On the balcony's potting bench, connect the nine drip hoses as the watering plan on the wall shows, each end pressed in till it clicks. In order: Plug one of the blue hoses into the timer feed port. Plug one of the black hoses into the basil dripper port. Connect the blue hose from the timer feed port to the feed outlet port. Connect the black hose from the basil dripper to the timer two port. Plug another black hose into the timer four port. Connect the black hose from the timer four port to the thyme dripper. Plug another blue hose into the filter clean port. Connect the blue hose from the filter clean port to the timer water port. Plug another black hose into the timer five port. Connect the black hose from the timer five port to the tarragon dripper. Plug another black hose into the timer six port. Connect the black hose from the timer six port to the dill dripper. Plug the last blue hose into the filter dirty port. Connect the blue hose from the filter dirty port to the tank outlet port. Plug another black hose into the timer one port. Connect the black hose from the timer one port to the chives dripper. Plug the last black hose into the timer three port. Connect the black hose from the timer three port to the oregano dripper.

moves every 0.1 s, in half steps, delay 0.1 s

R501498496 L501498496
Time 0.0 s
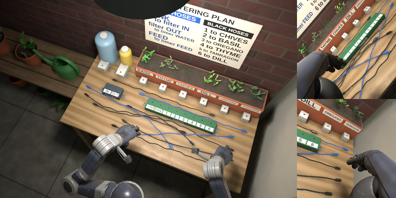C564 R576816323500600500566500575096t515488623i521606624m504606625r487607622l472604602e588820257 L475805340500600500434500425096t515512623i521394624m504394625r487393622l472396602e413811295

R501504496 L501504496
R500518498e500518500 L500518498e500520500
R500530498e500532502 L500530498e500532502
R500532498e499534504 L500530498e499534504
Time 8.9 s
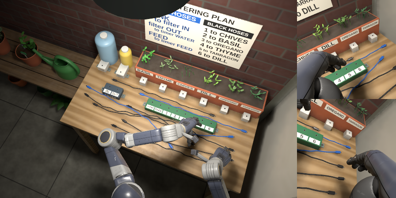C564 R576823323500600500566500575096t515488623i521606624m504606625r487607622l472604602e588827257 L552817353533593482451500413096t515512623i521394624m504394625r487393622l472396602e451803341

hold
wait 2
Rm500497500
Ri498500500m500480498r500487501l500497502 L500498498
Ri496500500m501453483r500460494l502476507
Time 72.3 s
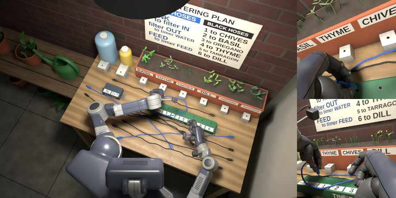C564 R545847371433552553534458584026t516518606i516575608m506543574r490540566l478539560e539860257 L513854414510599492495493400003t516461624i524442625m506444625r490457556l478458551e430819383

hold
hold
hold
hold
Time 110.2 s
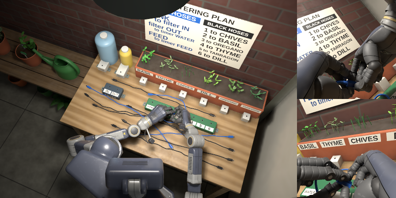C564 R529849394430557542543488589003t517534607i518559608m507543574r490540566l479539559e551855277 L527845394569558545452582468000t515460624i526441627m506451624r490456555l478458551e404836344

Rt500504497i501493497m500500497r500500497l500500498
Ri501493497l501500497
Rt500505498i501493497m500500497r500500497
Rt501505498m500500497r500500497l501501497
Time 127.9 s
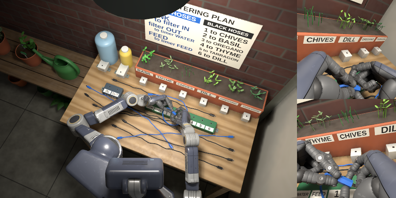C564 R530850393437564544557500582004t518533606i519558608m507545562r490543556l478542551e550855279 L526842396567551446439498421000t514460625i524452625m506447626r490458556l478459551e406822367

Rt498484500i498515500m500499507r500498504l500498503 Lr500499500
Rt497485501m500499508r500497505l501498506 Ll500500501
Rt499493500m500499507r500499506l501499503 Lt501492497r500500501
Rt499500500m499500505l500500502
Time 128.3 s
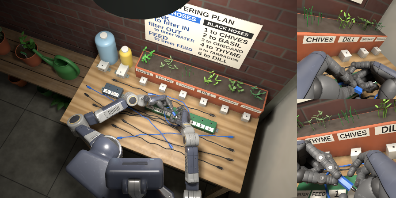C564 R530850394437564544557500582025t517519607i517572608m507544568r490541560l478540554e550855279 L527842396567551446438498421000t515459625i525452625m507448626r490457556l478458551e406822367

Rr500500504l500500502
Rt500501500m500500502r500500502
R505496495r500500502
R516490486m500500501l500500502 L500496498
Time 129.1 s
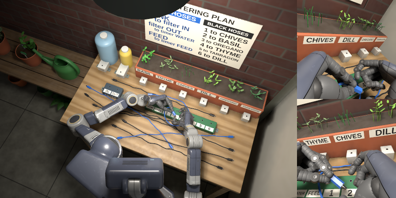C564 R534847389438566544556498583026t516518607i517575608m506544574r490541566l478540559e551856277 L526842396567551446438498421000t516458624i525452625m507448626r490458557l478458552e406822367

R473496466503498480500 L491498509507488519500e489432531
R466498469501498478500 L488500512508484526500e492410539
R466498469501498478500 L488498514510484530500e500406540
R466498469503498478500 L490498515510484530500e509416536
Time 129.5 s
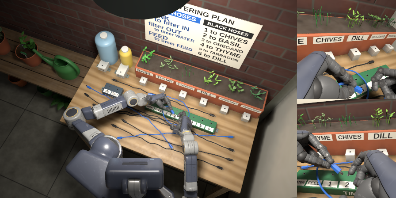C564 R531846382448573544554488583026t516518607i517575608m506544574r490541566l479539560e547857272 L524842398563562454447492416000t516458624i525451625m507448626r490458557l478458552e404808373

R466498469503498478500 L490500515510482530500e516430531
R467500467501498478500 L489500517510482528500e522442528
R467500467501498480500 L489498517510482528500
R466498469503498480500 L487498516510482530500
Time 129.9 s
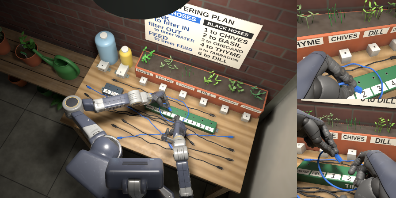C564 R524846375461580545550478584026t516518607i517575608m506544574r490541566l479539560e544858267 L521843403552578467460488409000t516458624i525451625m507448626r490458557l478458552e407791379

R466498469503496478500 L489500517510482530500
R466500469501498478500 L490500515512482530500
R467500467501498478500 L490500515512482530500
R466500469503498478500 L489500517510484530500
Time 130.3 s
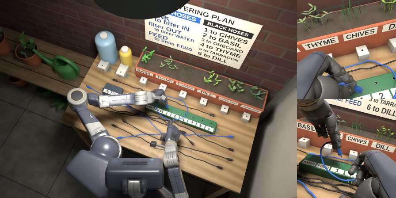C564 R517846368474585546544468584026t516518607i517575608m506544574r490541566l479539560e542859263 L518844408537591479476488404000t516458624i525451625m507448626r490458557l478458552e414783385

R468500469503498480500 L489504517510484530500e555462523
R470500471503498482500 L490506515510482530500e559466521
R474500474500498484500 L492514513508486526500e552484518
R481500479500498488500 L495532507506492515500e539504512
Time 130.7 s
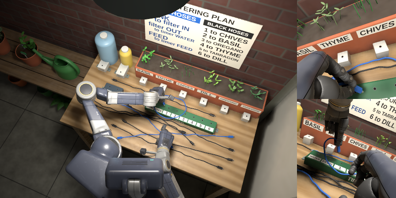C564 R510847362486587548538460584026t516518607i517575608m506544574r490541566l479539560e540860260 L514845412517598490491491401000t516458624i525451625m507448626r490458557l478458552e426776390

R486498488501498492500 L498536502503496507500
hold
L501502496
R501500496
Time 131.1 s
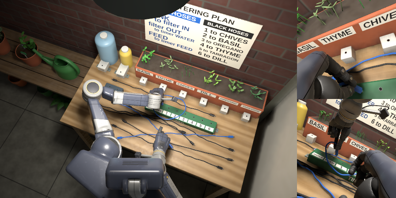C564 R507846359492587548534457584026t516518607i517575608m506544574r490541566l479539560e540860261 L513851414510599493496493400000t516458624i525451625m507448626r490458557l478458552e431777392

hold
hold
hold
hold
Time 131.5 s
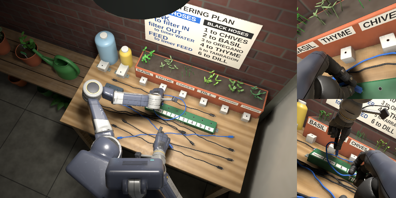C564 R507847359491587548534457584026t516518607i517575608m506544574r490541566l479539560e540860260 L513851414510599493496493400000t516458624i525451625m507449626r490458557l478458552e431777392

hold
hold
hold
hold
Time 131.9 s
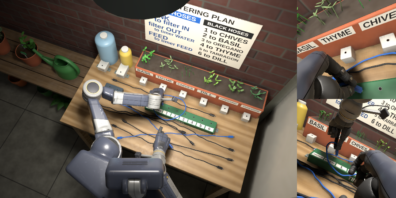C564 R507847359491587548534457584026t516518607i517575608m506544574r490541566l479539560e540860260 L513851414510599493496493400000t516458624i525451625m507449626r490458557l478458552e431777392

hold
hold
hold
hold
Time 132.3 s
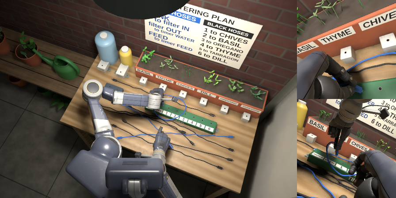C564 R507847359491587548534457584026t516518607i517575608m506544574r490541566l479539560e540860260 L513851414510599493496493400000t516458624i525451625m507449626r490458557l478458552e431777392

hold
hold
hold
hold
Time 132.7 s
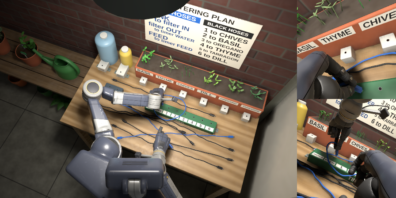C564 R507847359491587548534457584026t516518607i517575608m506544574r490541566l479539560e540860260 L513851414510599493496493400000t516458624i525451625m507449626r490458557l478458552e431777392

hold
hold
hold
hold
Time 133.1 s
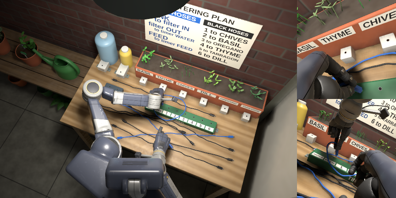C564 R507847359491587548534457584026t516518607i517575608m506544574r490541566l479539560e540860260 L513851414510599493496493400000t516458624i525451625m507449626r490458557l478458552e431777392

hold
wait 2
L491504505
L484510512
L482514511
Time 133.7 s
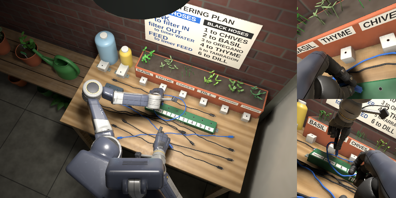C564 R507847359491587548534457584026t516518607i517575608m506544574r490541566l479539560e540860260 L513852414510599493496493400000t516458624i525451625m507449626r490458557l478458552e430777392

L489514506
L498510498
L503506492
L508502487
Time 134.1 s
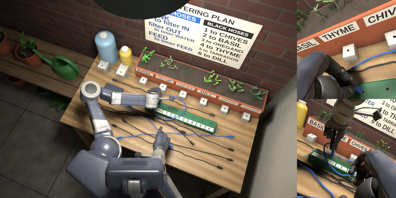C564 R507847359491587548534457584026t516518607i517575608m506544574r490541566l479539560e540860260 L510855416511599493496493400000t516458624i525451625m507449625r490458557l478458552e428779391

L511502483
L513502484t500491497i497506498m499505498l501500500
L513504484t500491497r500500499
Ll500500499
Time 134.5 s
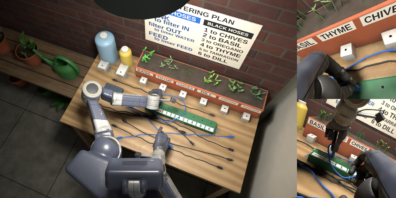C564 R507847359491587548534457584026t516518607i517575608m506544574r490541566l479539560e540860260 L512855414510599493496493400000t516456623i525452625m506452624r490458557l478458552e430780392

Lr500499499l500500499
Lt499495499i499504499m500501500
Lr500500501l501500501
Lr500501502l501501502
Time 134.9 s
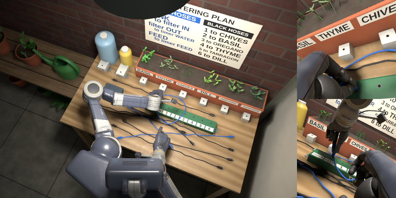C564 R507847359491587548534457584026t516518607i517575608m506544574r490541566l479539560e540860260 L513855413511599493496493400000t516456624i524452625m506453624r490457556l478458551e431780392

Lt500493497
Lt500492497i498505498m500502499
Lt500494498i498504498r500500499
Ll500499499
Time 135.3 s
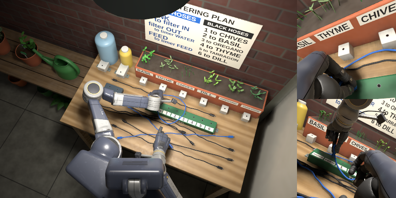C564 R507847359491587548534457584026t516518607i517575608m506544574r490541566l479539560e540860260 L513855413510599493496493400000t516456624i525452625m506453624r490458558l479459553e431780392

hold
Lt500496499i499503499m501500500
Lr500500501l501501501
Lr500500502l501501502
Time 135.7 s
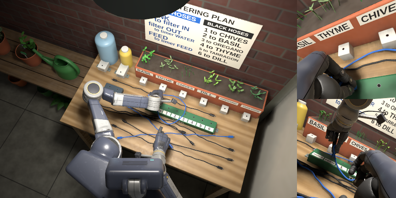C564 R507847359491587548534457584026t516518607i517575608m506544574r490541566l479539560e540860260 L513855413510599493496493400000t516457624i525452625m506453624r490458557l478459552e431780392

Lt500495498i498503499m500501500
Lt500494498i498504499l500500501
Lt500493497m499502499
Lt500492498i498506498r500500499l500500499
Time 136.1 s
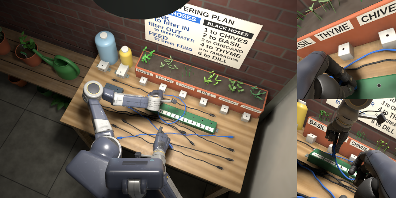C564 R507847359491587548534457584026t516518607i517575608m506544574r490541566l479539560e540860260 L513855413510599493496493400000t516456624i525451625m507452625r490458559l479460554e431780392

Lt500492497m499503498r500500498l500499498
Lt500491497i497507497m500504498r500499498
Lt500494498i497505498m500502499r499499498
Lt500497499i498504499m500501500
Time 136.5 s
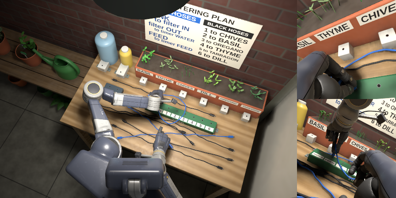C564 R507847359491587548534457584026t516518607i517575608m506544574r490541566l479539560e540860260 L513855413510599493496493400000t516456624i525452625m506453624r490457557l478459552e431780392

Lr500501501l501501501
Lt500495498r500501502l501501502
Lt500494498i498505498m500502499
Lt500493498l500499500
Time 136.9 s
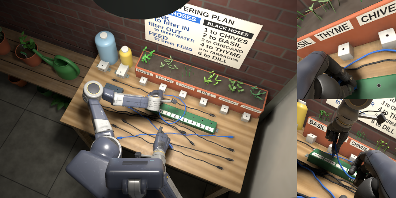C564 R507847359491587548534457584026t516518607i517575608m506544574r490541566l479539560e540860260 L513855413510599493496493400000t516456624i525451625m506452625r490458558l479459553e431780392

Li498506498m500503499r500500499l500499499
Lt500492497m500503498r500499498l500499498
Lt500491497m500504498r500499498
Lt500492497r500499498
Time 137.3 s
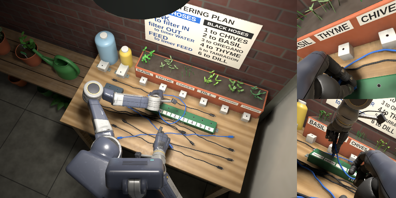C564 R507847359491587548534457584026t516518607i517575608m506544574r490541566l479539560e540860260 L513855413510599493496493400000t516456624i525451625m506452625r490458558l478459552e431780392

Rt500501500i500499500 Lt500495498i498505498m500502499r500500499
R504498501500502502500t501505500i500495500 L501490496t500497499i498504499m500501500r500501501l501501501e502488500
R511498506499502504500 L501478496500500498500r500501502l501501502
R516498513499500508500i501495500 L503474494497504493500r500501503
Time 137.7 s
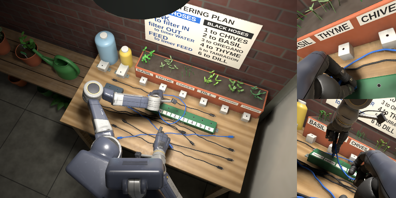C564 R508847359491587548535458584024t516520607i517573608m506544574r490541566l479539560e540860260 L513855413510599493496493400000t516456624i525451625m506452625r490457557l478459552e431779392

R518498515497500510500i500497500 L503478490494508487500l500500502
R521496519496502512500 L504480488495508481500
R523498522498504514500t500503500 L504480486495510479500
R525498522498504514500t500500499i501498499 L506480487493510481500
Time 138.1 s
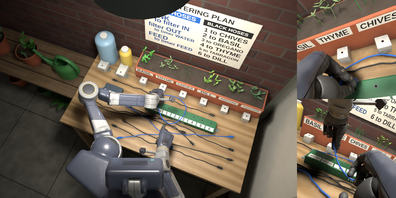C564 R511846363485588546538462584018t517523607i517568608m506544574r490541566l479539560e541859263 L514850411519598489491491401000t516456624i525451625m506452625r490458560l478459554e425779390

R527496520496502514500t500503499i501495499m500500498r500500498l500500498 L506482487493510481500e464504484
R527496522496502516500t500500499i500499500m501500500r500499500l500500499e516496525 L506486489493510479500e464512482
R527498522498502516500t500503499i500498499m500500499r500500499e518500525 L506492487493510479500
R527496522498502514500t500501501i499502501m500500501r500500501l500500501 L506496487491512478500
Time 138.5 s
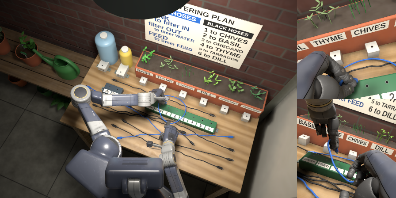C564 R517846369477587544544469584014t517526606i518565607m506544573r490540565l479539559e543858267 L516846409533593482481488403000t516456624i525451625m506452625r490458560l478459554e416781386

R525494522498502514500 L506498487491512476500
R525498522496502514500t500499501 L506500485491512476500
R527498522496504514500i500501500 L507502483493512477500
R527498522498504514500 L506502485493512477500
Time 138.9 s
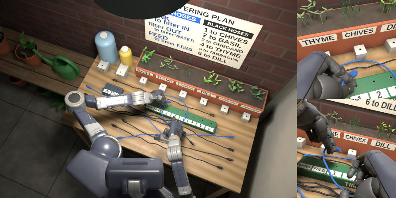C564 R522845375468585542548477585014t517527607i517567608m506544574r490540566l479539559e546857272 L518846406546584473470486406000t516456624i525450626m506452625r490458560l478459554e409788381

R525498522498502514500 L506502487491512476500e482520483
R525500522498502514500 L508502487491512476500
R527502522496502514500 L508502487491512476500
R527504522496502514500 L508502485491510476500
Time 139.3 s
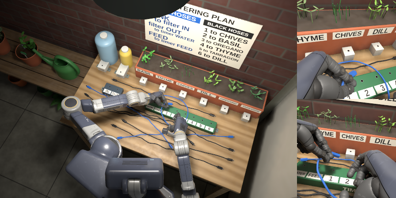C564 R528845381459582540552485584015t517526607i517568608m506544574r490540566l479539559e550856277 L520846403559571462458487410000t516456624i525450626m506452625r490458560l478459554e404796376

R525508522498502514500 L506502485493510477500
R525510520498504514500 L506502485493512477500
R525512520496504514500 L508500487493512477500
R522516517496502512500 L508502485493512477500
